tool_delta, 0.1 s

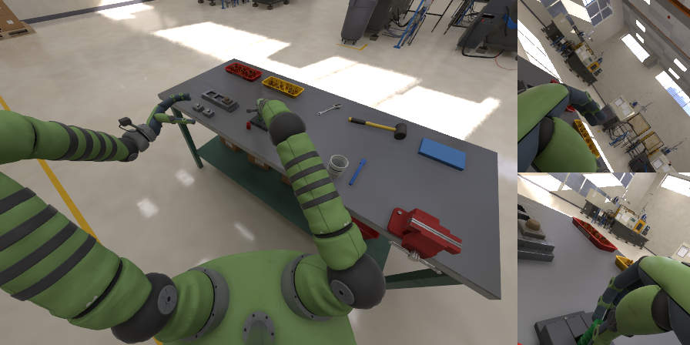R 8 647 903, -4 93 35, -5 -36 93, 23, tips 15 22 147, 23 59 144, 7 60 144. L -252 371 556, 94 -2 33, 33 10 -94, 118, tips 15 27 141, 23 -110 144, 6 -110 144. Camera 702, 0 81 59, 100 0 0

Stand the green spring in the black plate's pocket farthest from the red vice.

R500495509501500500485t501514500i499490496m500493498 L500500500500500500500
